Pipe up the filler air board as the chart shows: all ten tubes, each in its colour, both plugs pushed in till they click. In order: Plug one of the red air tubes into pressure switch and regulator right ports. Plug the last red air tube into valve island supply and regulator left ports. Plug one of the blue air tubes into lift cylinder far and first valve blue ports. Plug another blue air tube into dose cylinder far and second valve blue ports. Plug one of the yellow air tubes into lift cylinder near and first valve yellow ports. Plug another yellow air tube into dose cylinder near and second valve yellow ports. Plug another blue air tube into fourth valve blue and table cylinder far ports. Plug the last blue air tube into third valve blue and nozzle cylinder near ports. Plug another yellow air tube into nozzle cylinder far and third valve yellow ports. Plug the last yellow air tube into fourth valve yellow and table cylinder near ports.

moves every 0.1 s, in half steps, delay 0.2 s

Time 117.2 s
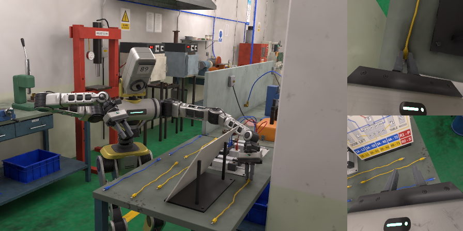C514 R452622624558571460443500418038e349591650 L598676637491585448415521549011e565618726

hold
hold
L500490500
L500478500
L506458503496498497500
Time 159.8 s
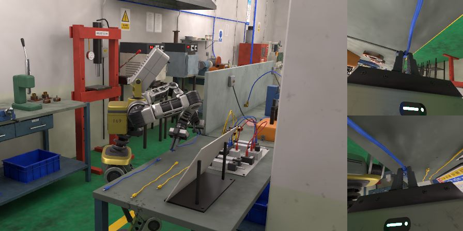C514 R506670724472578444586495450013e528589694 L551670819530577557408509537013e500599844

R533490488518512479500 L484494458471480492500
R533490486516512479500 L484494458471478492500
R533490486517510477500 L486494457471478492500
R535488486519510477500e479468449 L487492453471480490500
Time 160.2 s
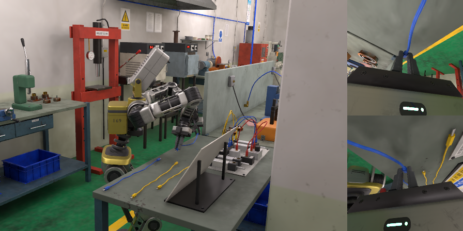C514 R513668721481589458580489441013e526582682 L547669809527586543404521519013e499599846

R542486484518512479500 L490488445471480490500
R547484480518512479500 L491486439471480492500
R549484477516512479500 L494486434471480492500
R549482477517510477500 L495484432471480492500
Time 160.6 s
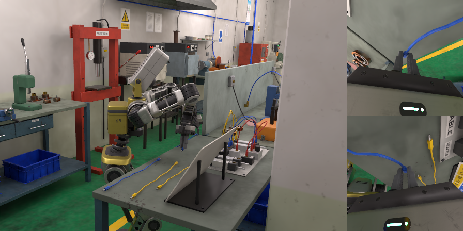C514 R522665718494596472573485433013e522577670 L545666798528592528404529498013e499600846

R552482475519510477500 L497484430471478492500e513496484
R554482474518512479500 L501482429471478490500
R556482474516512479500 L508480426471480490500
R558480473517510477500e478522437 L511478423471480492500
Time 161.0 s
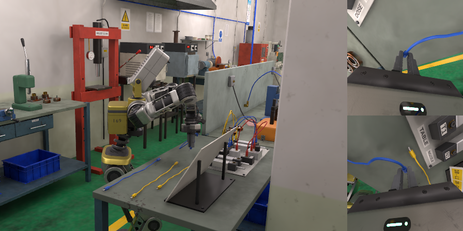C514 R535660711510599487563484424013e516576656 L545662780531594510410533472013e502599842

R561478471517510477500e476528434 L515478423471480492500
R561480469518512479500e472522444 L519478422471480490500
R565480470518512479500e473524450 L523476421471480490500
R567478470517512477500e476536446 L528474420471480490500
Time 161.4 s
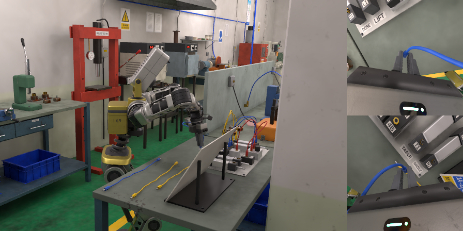C514 R549656705526597499553485417013e510580643 L548657763537593495418530452013e507600836

R568480466517512477500 L534476421471480492500
R568480466519512477500 L538476422471480492500
R570480467519510477500 L542476420471478490500
R572482465517510477500 L546478419469478490500e522508449
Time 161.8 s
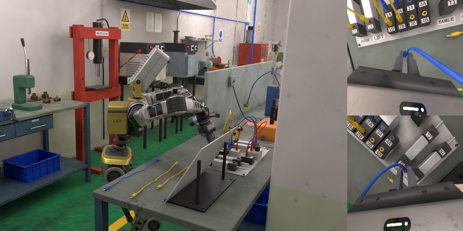C514 R562652699540591508544488411013e505588633 L555652747543588483427523436013e513601826

R574486465516512479500 L552482422469480490500e520512449
R574490467518512479500 L555488425471480490500e518516448
R575496470519510477500 L561496428471480490500e516520448
R575504472516510479500 L562502433473480491500
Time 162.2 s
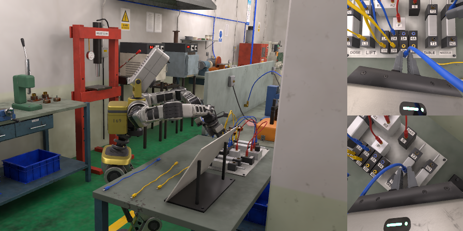C514 R580649690558580516534495406013e502593628 L568648728554579471442510419013e517604815

R563516480514510482500 L553516445479484492500
R547526487511506488500 L540526461485490493500
R527530495505502493500 L524530480491494496500
R510528500 L511528494
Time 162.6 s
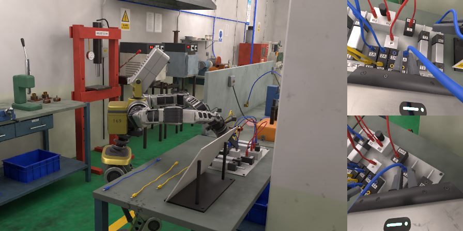C514 R592652686567572520528500404013e503598628 L578651717561572466451501413013e520610804

R502520502e507500505 L504520499
R500512500 L500512500
hold
R498502500500502500500
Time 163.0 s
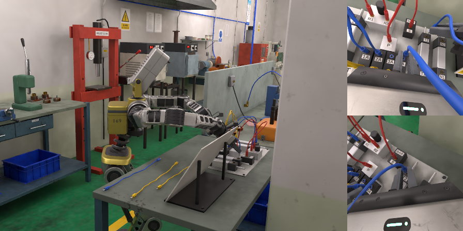C514 R594656686568571520528500404013e505599628 L579656716562571466452500412013e520613803

hold
R500500500
L500500500
hold
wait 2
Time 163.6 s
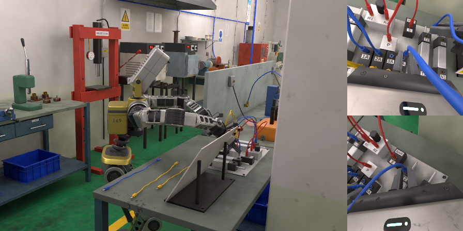C514 R594657686568571520527500404013e505599628 L579656716562571466452500412013e520613803

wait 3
R498504500 L498506502
R498508498 L496512501
R498510498e499514496 L498514502
R498510498e501522496 L500512500
R500510500e502516498 L500510500
R500510500e502504500 L500510500
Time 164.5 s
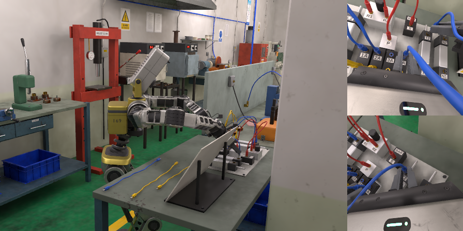C514 R593659686568571519527500404013e505602628 L579659717562571466452500412013e520615803

R500510500 L500512500
R500512500 L500512500
L500512500
hold
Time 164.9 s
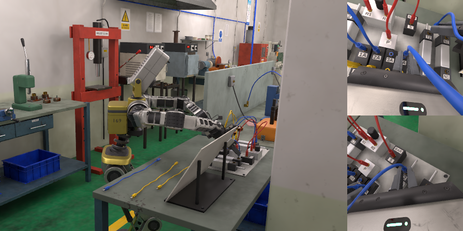C514 R593660686568570520528500404013e505603628 L579660717562571466452500412013e520616803

hold
hold
R502512500 L500508500
R502518500 L500514500
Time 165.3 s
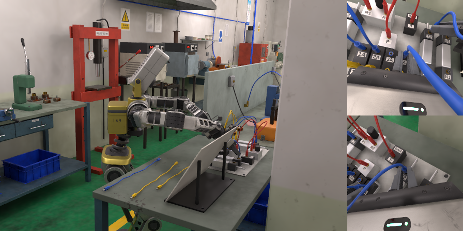C514 R593660686568570520527500404013e505603627 L579661717562571466452500412013e520616803

R502520500 L500520500
R502522500 L502524500
R502526500 L502528500
R502530500 L502530500
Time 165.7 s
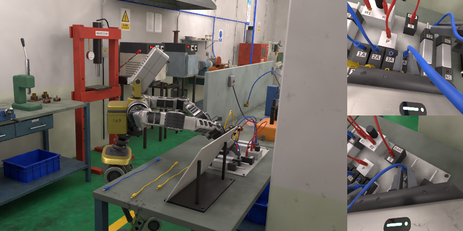C514 R593661686569570519527500404013e505603628 L579662717563570465452500412013e520617803

R502530498 L502528500
R502524500
hold
L502526500
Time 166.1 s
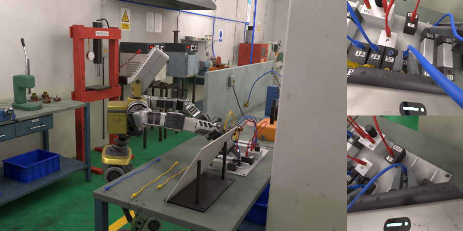C514 R593663686570569520527500404013e505604628 L579663717563569465452500412013e520618803

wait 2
R502512500 L502512500
R502502500499500506510 L502502500503500505510
R500500500499500504507 L500500500502500502507
hold
R500498500
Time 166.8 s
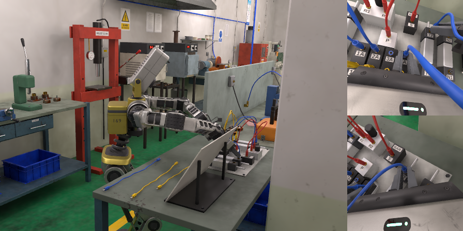C514 R593663686568571519527500404021e505604628 L579663717562570466452500412020e520618803

R500498500 L500498502
R494492497 L495494505
R485484495 L486484508
R470474496500498500500 L473468515e500472522
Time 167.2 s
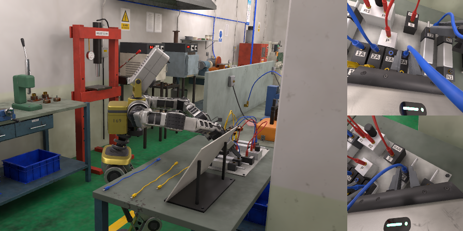C514 R593662686568571519527500404020e505603627 L579662717562570466452500412020e520617804

R458466498 L459454525
R446466504500494500500 L449444533
R442472515500490500500 L441436540
R441478523500490500500e469496482 L440432547500498502500
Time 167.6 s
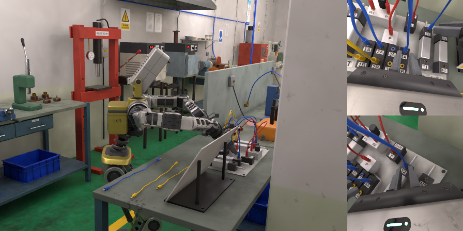C514 R584655685568571521530500405020e498603622 L570652722562570466452500412020e519611811

R439478529500490500518 L440434556502496502518
R441476529500488500500 L443440564
R443472532500488502500 L449450574500498500500
R446468534500488502500 L461464586500496500500e456482581
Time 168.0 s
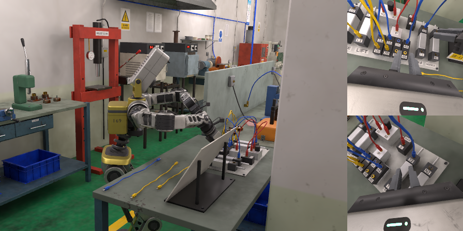C514 R572650690566570526536500407038e491603619 L558640732562571467453500412037e514603824

R450468537500488500500 L473480597500496500500e445488585
R456464540500488500500 L484496603500496500500
R461462543500488500500 L494510607500494500500
R471464545500486500500 L502518606502494500500
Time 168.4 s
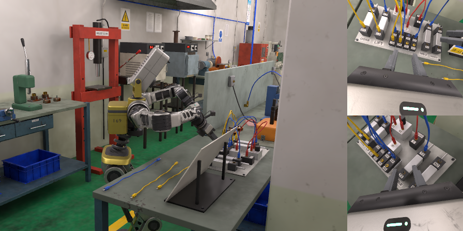C514 R560643698563571532545500411038e490602618 L550633752564570468455500411038e502601843

R481470547500488500500e521468518 L504520605502494500500
R495486546500488502500 L501516602500494500500
R508500542500488502500 L496510597500494500500
R514506531500492500500 L494504572
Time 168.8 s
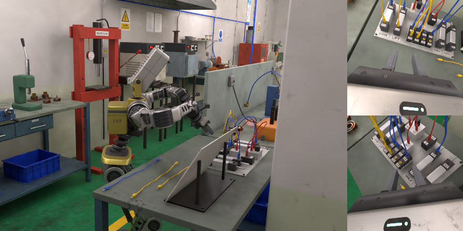C514 R555636708560571537553500415038e494596622 L550636775565570471459500409038e485607859

R511506518500496500500 L496502544500496500500
R507504507 L498500520
hold
hold
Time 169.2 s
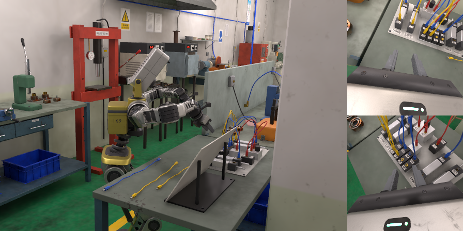C514 R557637714558571540557500418038e498594625 L549637789566570473462500407038e474609864

R500500500
B500500499
B500500495
B499500487
L500500500 B498500476
